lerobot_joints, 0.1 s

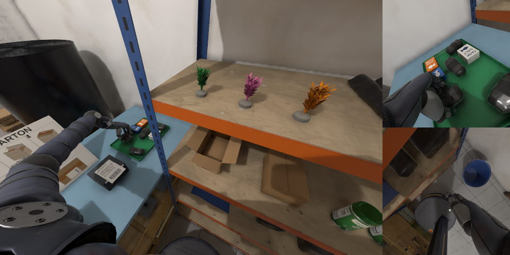R joints 55 124 -124 123 117 -31 51, 91 -381 811, 3 88 -47, 6 -47 -88, 30, tips 56 104 74, 27 144 97, 4 153 102, -18 145 97, -40 122 85. L joints 33 62 -28 54 93 -61 -36, 529 569 808, -13 -15 -98, -98 20 10, 37, tips 16 -19 124, 21 -71 125, 4 -71 125, -12 -70 122, -28 -67 110. Torso joints 684. Base. Head 17 43. Camera 130 25 1401, 70 22 -68, 30 -96 0
{"right_j1.pos": 55.4, "right_j2.pos": 123.6, "right_j3.pos": -124.0, "right_j4.pos": 123.5, "right_j5.pos": 116.7, "right_j6.pos": -30.5, "right_j7.pos": 51.5, "right_grip.pos": 31, "right_thumb_x.pos": 55.7, "right_thumb_y.pos": 103.7, "right_thumb_z.pos": 74.2, "right_index_x.pos": 26.9, "right_index_y.pos": 143.5, "right_index_z.pos": 96.6, "right_middle_x.pos": 4.1, "right_middle_y.pos": 153.4, "right_middle_z.pos": 101.9, "right_ring_x.pos": -17.9, "right_ring_y.pos": 144.6, "right_ring_z.pos": 97.5, "right_little_x.pos": -40.0, "right_little_y.pos": 122.4, "right_little_z.pos": 84.9, "left_j1.pos": 32.9, "left_j2.pos": 61.8, "left_j3.pos": -28.4, "left_j4.pos": 54.0, "left_j5.pos": 92.8, "left_j6.pos": -61.3, "left_j7.pos": -35.9, "left_grip.pos": 39, "left_thumb_x.pos": 16.3, "left_thumb_y.pos": -18.7, "left_thumb_z.pos": 124.5, "left_index_x.pos": 20.6, "left_index_y.pos": -70.8, "left_index_z.pos": 125.3, "left_middle_x.pos": 4.0, "left_middle_y.pos": -70.6, "left_middle_z.pos": 125.1, "left_ring_x.pos": -12.5, "left_ring_y.pos": -69.5, "left_ring_z.pos": 122.3, "left_little_x.pos": -27.5, "left_little_y.pos": -67.4, "left_little_z.pos": 109.5, "t1.pos": 684.3, "forward.pos": 0.0, "left.pos": 0.0, "turn_left.pos": 0.0, "pan.pos": 17.2, "tilt.pos": 42.9}

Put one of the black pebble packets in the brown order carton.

{"right_j1.pos": 55.6, "right_j2.pos": 123.6, "right_j3.pos": -124.2, "right_j4.pos": 123.3, "right_j5.pos": 116.8, "right_j6.pos": -30.6, "right_j7.pos": 51.3, "right_grip.pos": 31, "right_thumb_x.pos": 55.6, "right_thumb_y.pos": 103.8, "right_thumb_z.pos": 74.7, "right_index_x.pos": 26.9, "right_index_y.pos": 143.6, "right_index_z.pos": 96.5, "right_middle_x.pos": 4.1, "right_middle_y.pos": 153.0, "right_middle_z.pos": 102.3, "right_ring_x.pos": -17.9, "right_ring_y.pos": 144.6, "right_ring_z.pos": 97.5, "right_little_x.pos": -39.7, "right_little_y.pos": 122.4, "right_little_z.pos": 85.3, "left_j1.pos": 33.4, "left_j2.pos": 64.5, "left_j3.pos": -27.8, "left_j4.pos": 57.8, "left_j5.pos": 92.6, "left_j6.pos": -63.4, "left_j7.pos": -32.6, "left_grip.pos": 23, "left_thumb_x.pos": 15.3, "left_thumb_y.pos": -40.7, "left_thumb_z.pos": 118.4, "left_index_x.pos": 20.2, "left_index_y.pos": -58.1, "left_index_z.pos": 122.3, "left_middle_x.pos": 4.3, "left_middle_y.pos": -64.1, "left_middle_z.pos": 123.1, "left_ring_x.pos": -11.9, "left_ring_y.pos": -65.4, "left_ring_z.pos": 121.4, "left_little_x.pos": -27.5, "left_little_y.pos": -67.2, "left_little_z.pos": 109.5, "t1.pos": 684.5, "forward.pos": 0.0, "left.pos": 0.0, "turn_left.pos": 0.0, "pan.pos": 17.1, "tilt.pos": 42.9}
